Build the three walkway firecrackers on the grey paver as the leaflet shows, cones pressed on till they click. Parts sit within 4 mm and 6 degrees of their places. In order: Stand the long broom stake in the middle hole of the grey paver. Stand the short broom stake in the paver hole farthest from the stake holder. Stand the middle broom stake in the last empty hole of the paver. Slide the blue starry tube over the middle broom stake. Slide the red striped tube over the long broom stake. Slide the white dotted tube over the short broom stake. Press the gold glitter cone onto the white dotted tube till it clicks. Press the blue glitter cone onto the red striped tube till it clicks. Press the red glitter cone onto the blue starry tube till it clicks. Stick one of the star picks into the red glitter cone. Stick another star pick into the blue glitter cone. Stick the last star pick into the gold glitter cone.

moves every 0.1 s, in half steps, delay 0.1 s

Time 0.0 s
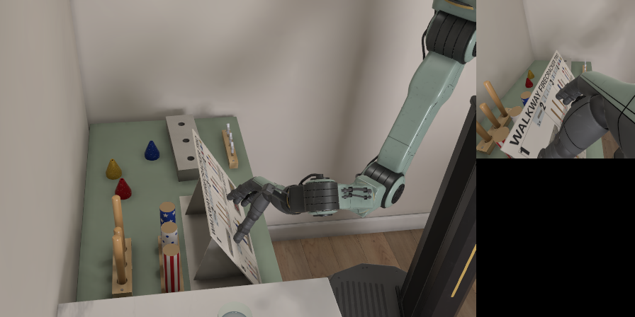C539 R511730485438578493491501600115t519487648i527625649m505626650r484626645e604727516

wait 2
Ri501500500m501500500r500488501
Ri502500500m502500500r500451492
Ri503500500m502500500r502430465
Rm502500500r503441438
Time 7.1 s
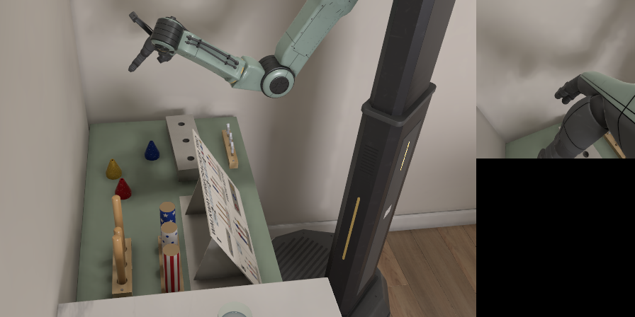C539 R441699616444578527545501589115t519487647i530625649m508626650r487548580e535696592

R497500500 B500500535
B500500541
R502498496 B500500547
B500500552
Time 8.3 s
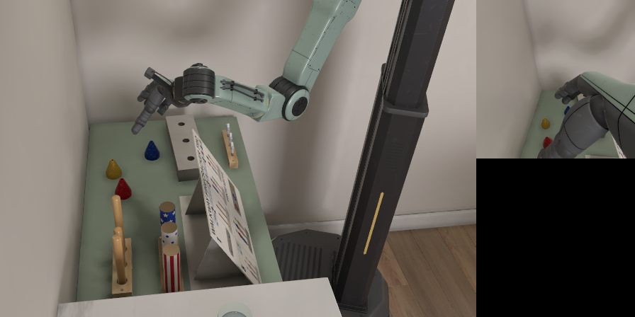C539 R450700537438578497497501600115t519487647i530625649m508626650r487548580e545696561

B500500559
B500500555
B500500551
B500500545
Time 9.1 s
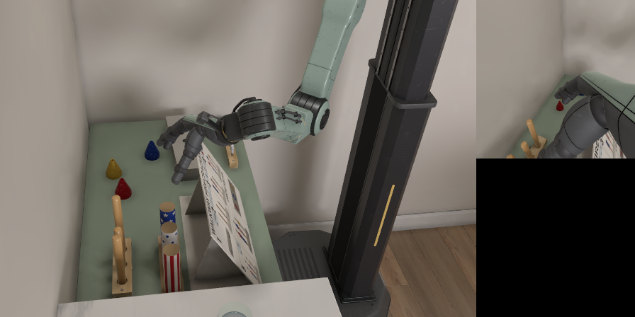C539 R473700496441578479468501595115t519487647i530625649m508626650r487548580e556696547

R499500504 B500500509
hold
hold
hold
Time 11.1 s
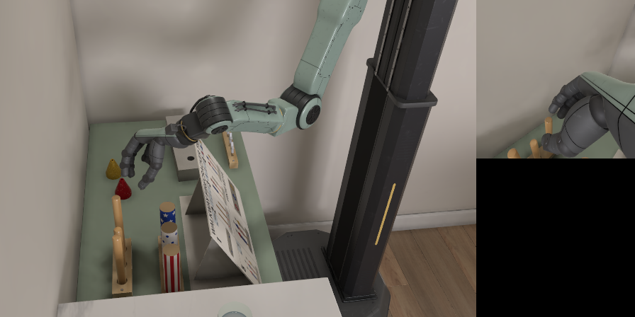C539 R446719504463584460428501569035t520529649i530582650m508584650r487548580e550701565

R464534520502480498500t500505499i500497499m500497499r500500499
R469534517503480496500t500502500i501500500m500499500r500501500
R475532514504480499500r500500501
R479530513504482499500r500500501
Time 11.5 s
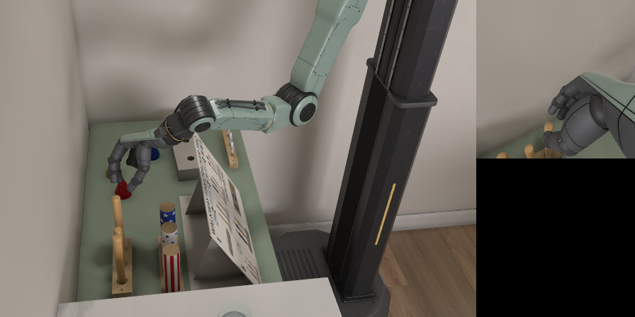C539 R439727507472586458418501557030t520531649i531581650m508581650r487549579e548701568

R484526509502486498500
R486522508502490500500
R491518506502492500500
R495516503
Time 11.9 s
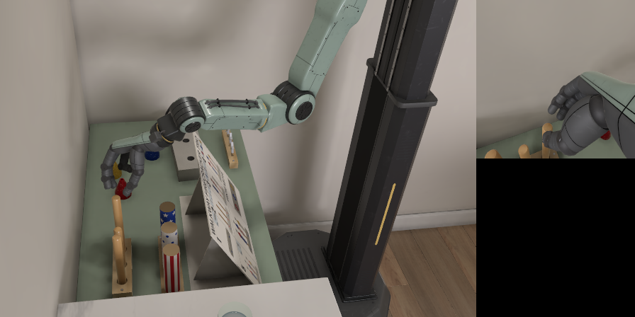C539 R436733509477587457413501549031t519531649i531581650m508582650r487548580e547701570

R500508502500498500500
R500502500
hold
hold
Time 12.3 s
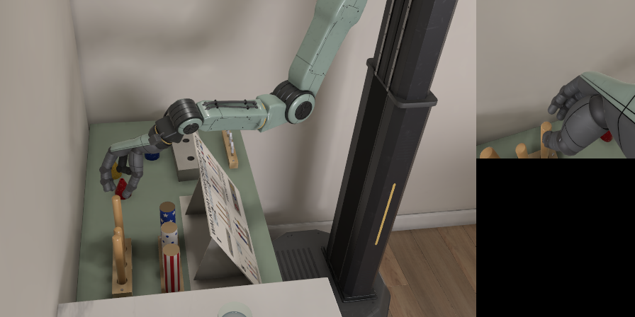C539 R435734510478587457412501547031t519531649i531581650m508582650r487548580e548702570

R497514493
R496530487
R496546487500500498500
R498556489t500502500i500498500m500498500
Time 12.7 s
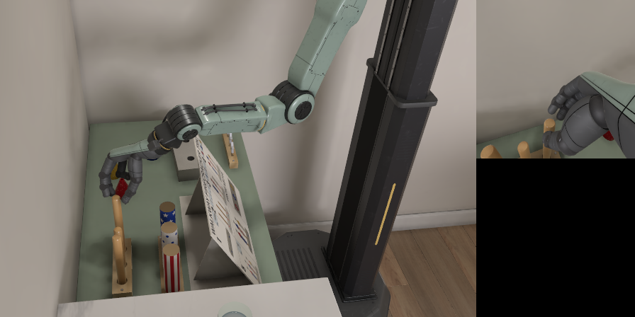C539 R435740508478588457412501547031t519531649i531581650m508582650r487548580e547701569

R499560494t500506500i500494500m500495500
R500556498m500495500
R502542500t500505500i499494500m500495500
R502528502t500505500i499494500m500495500
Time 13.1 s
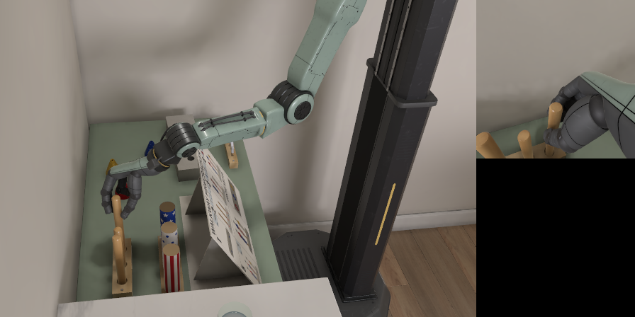C539 R435752507479588457412501547020t520536649i531575650m508576650r487548580e547701569

R500514502t500504500i500494500m500495500
Rt499500500i500494500m500498500
Rt500504499i500498499m500499499r500500499
R502502500t501509497i499498498m500498498r500500497
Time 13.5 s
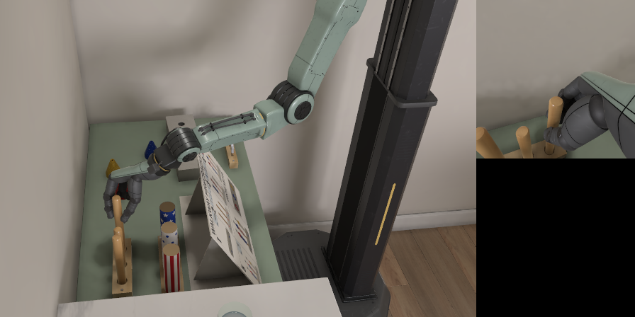C539 R435754507478588457412501547016t519537649i531571651m508573650r487548580e547701569

Rr500500496
Ri499497499m500496499r500500496
Ri499496499r500500496
Rr500500497
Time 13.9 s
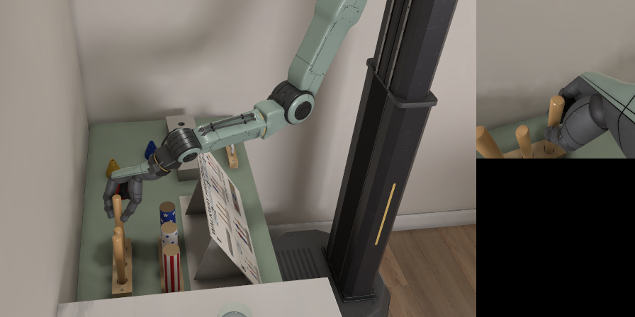C539 R435754507478588457412501547014t520539648i531572650m508573650r487548574e547701569

R498496500r500500497
R498484500r500501497
R500470500
R502466502t500508498i500496499r500501497
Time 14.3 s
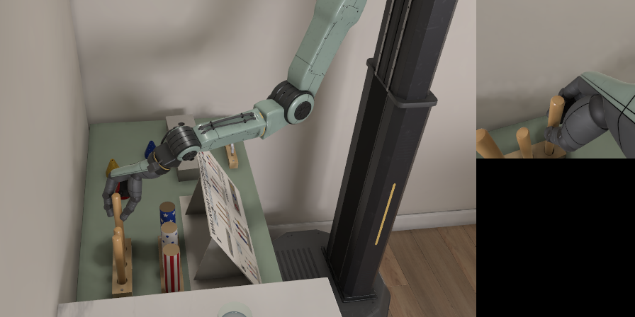C539 R435751507478588457412501547015t520539648i530572650m508573650r487549571e547701569

R502468511t500509498i500495499r500501497
R507476532t501510498m500495498
R513484555500502500500r500501498
R519486578r499502499
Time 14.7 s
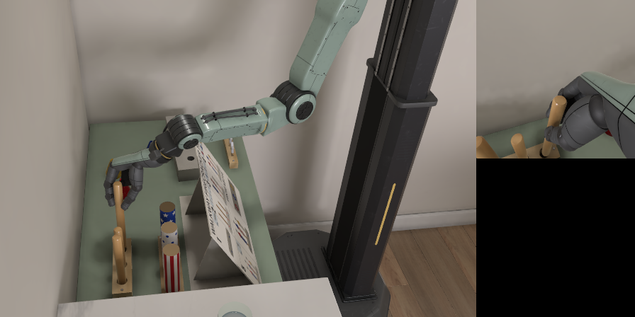C539 R437745516478588457412501548014t520539649i531571650m508574650r487551568e550703573

R522484595500502500500
R525484602500504500500i498495498
R527484602500504500500
R527486600500504500500
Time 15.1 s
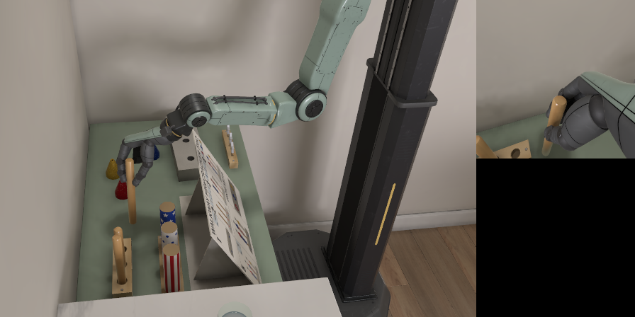C539 R441742536477588457413501549014t520539649i531571650m508573650r486552567e561707583

R527486600502504500500
R529486601502506500500
R531486601500506500500
R531484601500506500500
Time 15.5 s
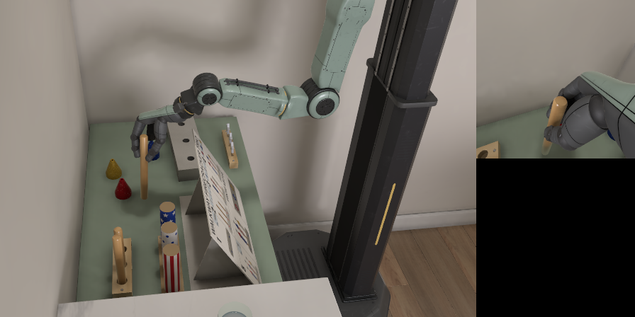C539 R448738558475587458415501553014t520539649i530571650m508573650r486552567e571709590

R531486601502508500500
R533488599502508500500
R533490599500508500500
R533494599500508500500
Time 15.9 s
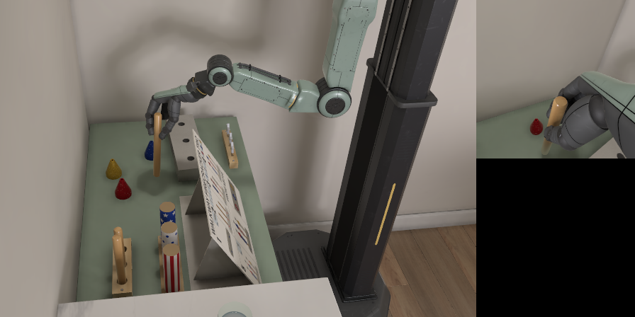C539 R455735581472587460418501557014t520539649i530571650m508573650r486552567e581709592

R533498599502506500500
R533500601502506500500
R533504601500508500500
R533508601
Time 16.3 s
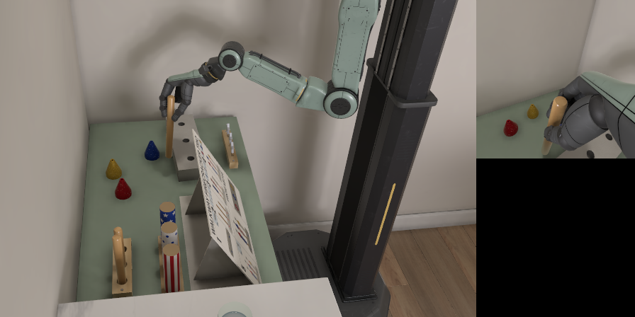C539 R463735606470587461421500561014t520539649i530571650m508573650r486552567e586709590

R531512599502506498500
R530516597502506498500
R527516588
R520516569502502500500
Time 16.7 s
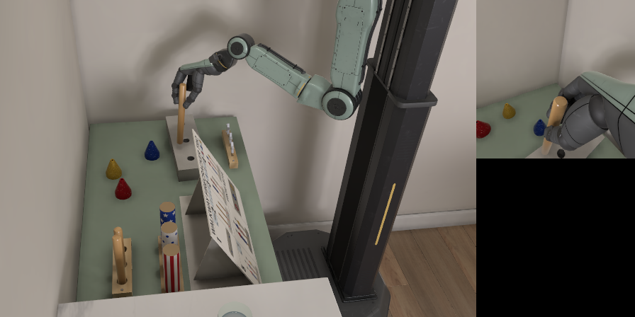C539 R469738625469587462423500563014t520539649i530571650m508573650r486552567e585709589

R512516545
R504508521
R501502506500502498500
Rt500508498i500496499
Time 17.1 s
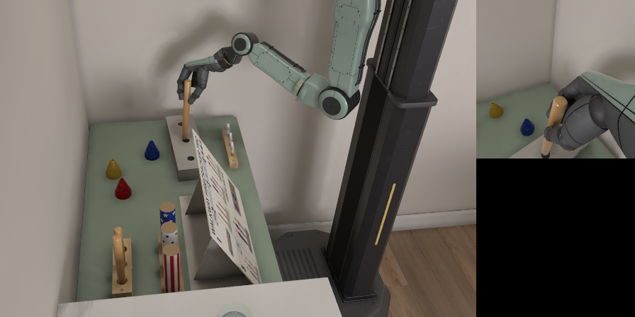C539 R470740631469587462423500564014t520539649i530571650m508573650r486552567e584709589

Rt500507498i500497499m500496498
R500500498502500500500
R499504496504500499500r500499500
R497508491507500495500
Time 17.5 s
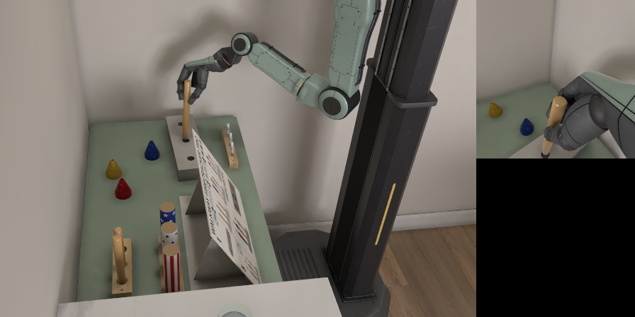C539 R470741630470589465423500564014t520539649i531571650m508574650r486552567e584709589

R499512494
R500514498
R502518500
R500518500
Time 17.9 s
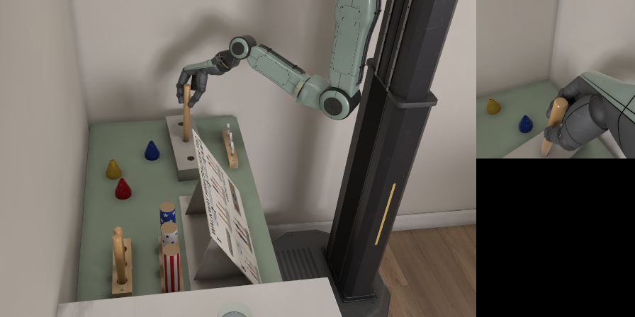C539 R470744630471589466423500564014t520539649i531571650m508574650r486551567e585709589

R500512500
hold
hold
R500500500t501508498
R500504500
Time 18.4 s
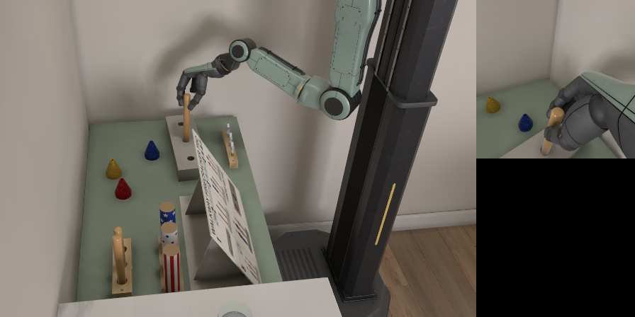C539 R470746630471589466423500564014t520539649i531571650m508574650r486551567e585709589

R498518498m500495498r500501500
R497532495
R495534493t500509497
R497528493t499507498m500496499
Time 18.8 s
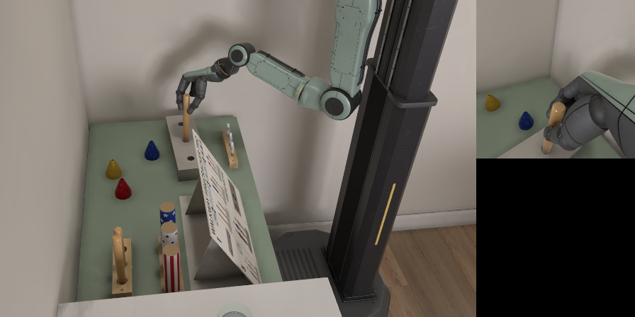C539 R469750629471589466423499564013t521539649i531571650m508573649r486552567e585709589

R499522496t499502500i500499500m500499500
R498516498t499499500i500501500m500501500
Rm500501500
Rt500499500i500501500m500501500
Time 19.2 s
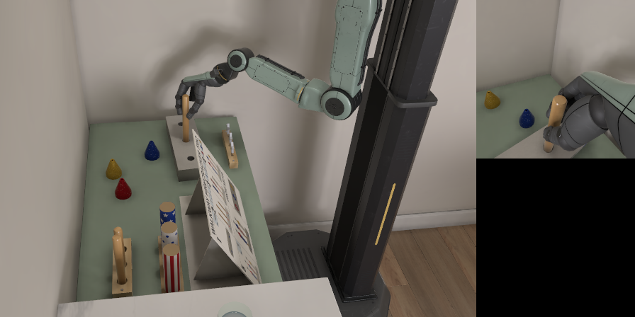C539 R469754629471589466423500564017t521538649i531572650m509575649r486552567e585709588

Ri500501500m500501500
Rt500497500i500503500m500503500
Rt499494500i500508500m500507500r500498503
R500500500t499494500i500508500r500499506
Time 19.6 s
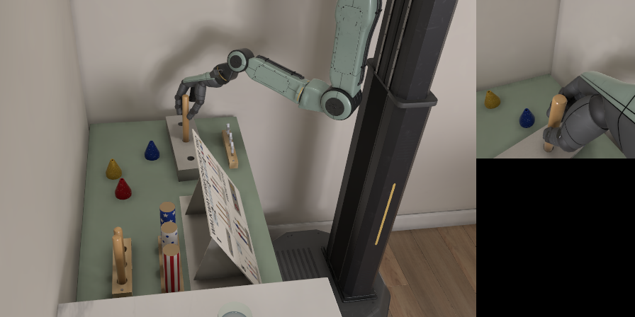C539 R469754629471589466423500564023t521535649i531575650m509578649r486552568e585709588

Ri500506500m500503500r500499506
R500486500r501499507
R500464500r501499505
R500442500r500498505
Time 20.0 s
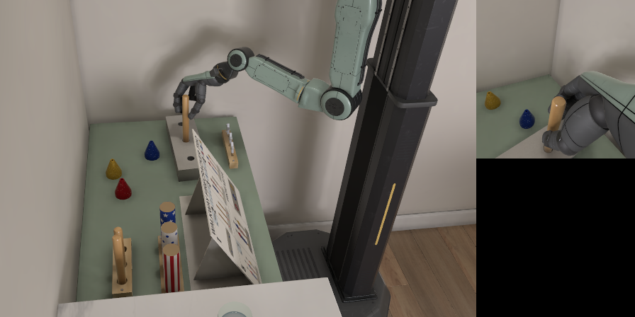C539 R469750629471589466423500564031t520531649i531581650m509581649r487550577e585709589

R500424500r500499503
R500428500
R498444498
R488464486
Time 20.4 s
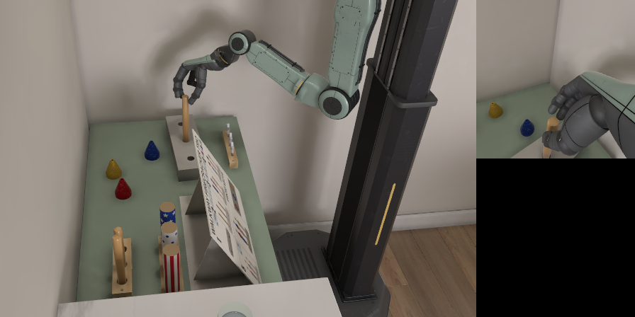C539 R469735628471589466424499564031t520531649i531581650m509581649r487549580e583709590

R475480471
R460490448
R450492428
R446496413502500498500
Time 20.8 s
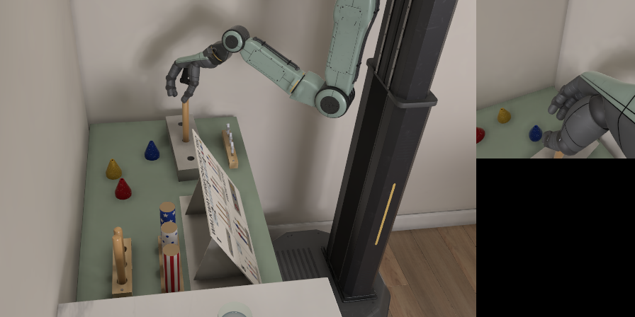C539 R461732618471589466423500564031t520531649i531581650m509581649r487549580e580709592

R450500406
R458504403
R465508400
R473512398
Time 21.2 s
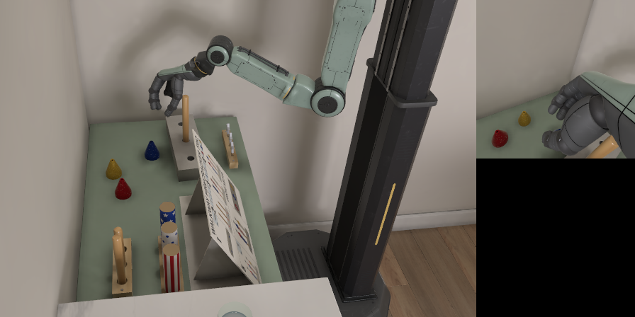C539 R451733596472590467424500565031t520531649i531581650m509581649r487549580e575709592

R478514397500500500500
R482516395
R486518396
R490516397500498500500
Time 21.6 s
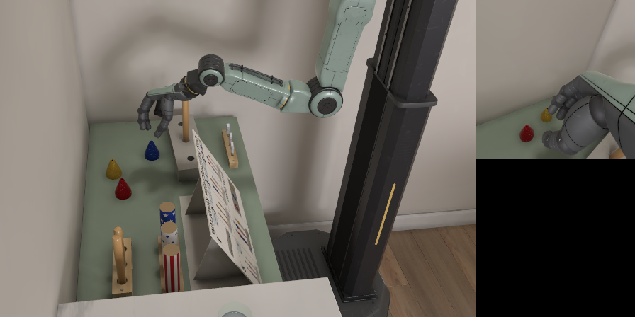C539 R447737570472590468424499565031t520531649i531581650m509581649r487549580e571709590

R490516395
R490516395
R490516395
R492516395
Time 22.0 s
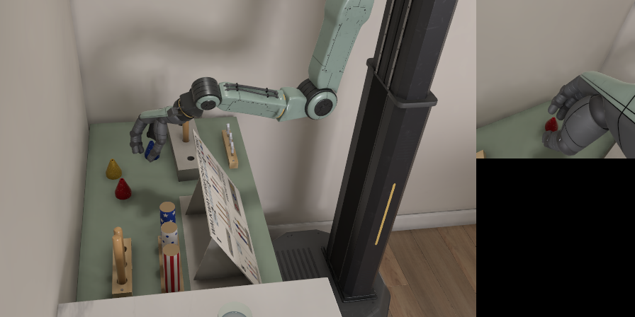C539 R445741546472591468424499564031t520531649i531581650m509581649r487549580e564708585

R492514395500500498500
R490512397
R488512396
R486514396
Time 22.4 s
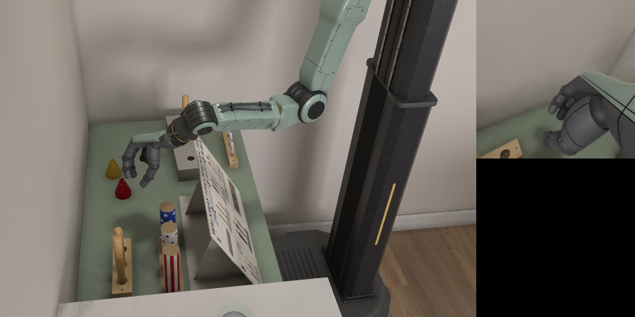C539 R443744526472591469424499565031t520531649i531581650m509581649r487549580e555705575

R486512394
R488510398
R486510404
R488512421500498498500
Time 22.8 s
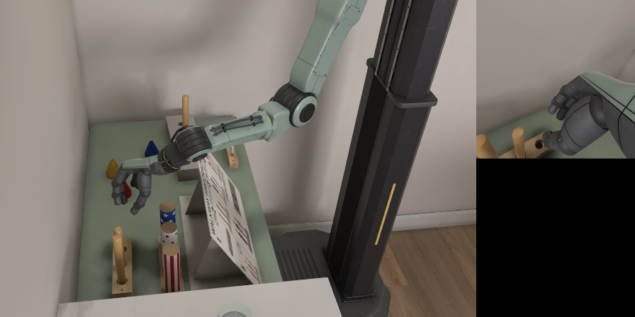C539 R440747501473591469424499565031t520531649i531581650m509581649r487549580e546699562

R489510445
R495506471
hold
hold
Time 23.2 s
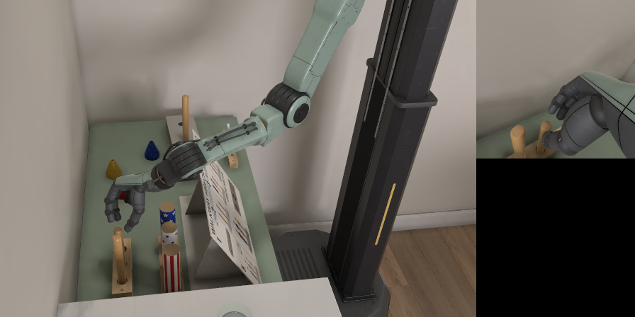C539 R439748495474591469423500564031t520531649i531581650m509581649r487549580e542695556

hold
R495514495
R490532490
R490548490
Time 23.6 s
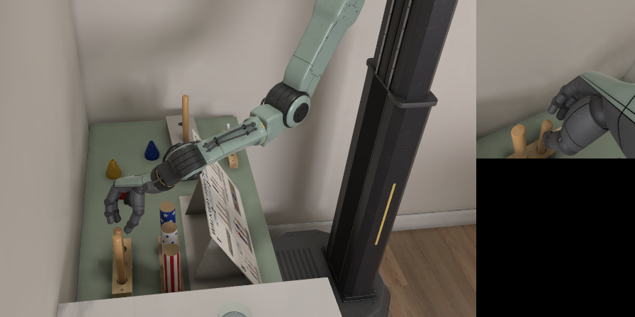C539 R438753494474591469423500564031t520531649i531581650m509581649r487549580e541694555

R491556494t500503499i500499500m500499500
R496560497t500506499i500496500m500496500
R500556500t500505500
R500544500i500496500m500496500
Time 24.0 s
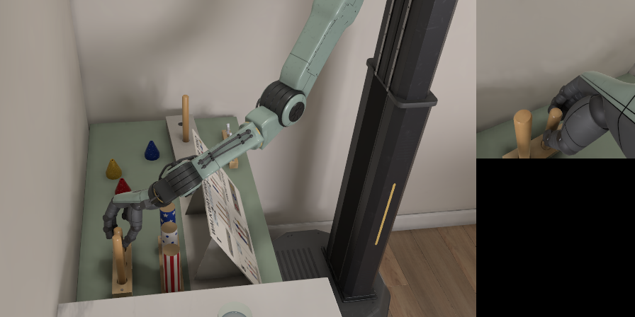C539 R437764493474591469423500564024t520535648i531578650m509578649r487549580e538691552

R500530500t499503500i500496500m500496500
R500514500t499504500i500496500m500496500
Rt500504500i500496500m500496500
Rt500504500i500496500m500495500
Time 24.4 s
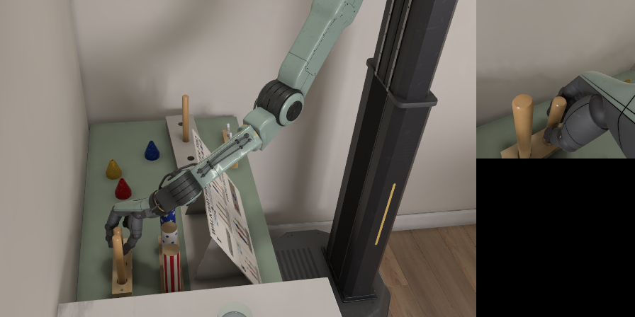C539 R437768493474591469423500564016t519538649i531573650m509574650r487549580e537690551

Rt500499500i500495500m500501500
Rt500504498i499499499m499499499
Rt501509498i499499499m499497499r500500497
Rm500497499r500500496
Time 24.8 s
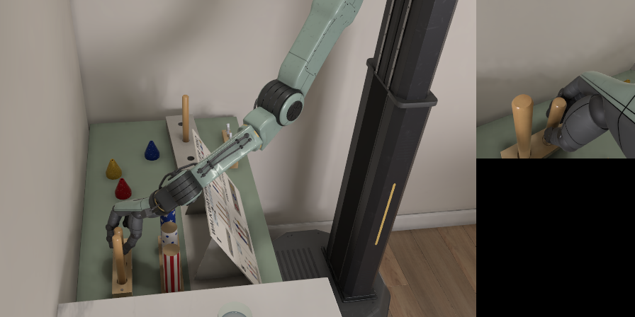C539 R437768493474591469423500564015t519539648i531573650m508574650r487549578e537690551

Rt501507498i499497499m500497499
R500496500r500500497
R500484500r500500497
R500470500r500500497
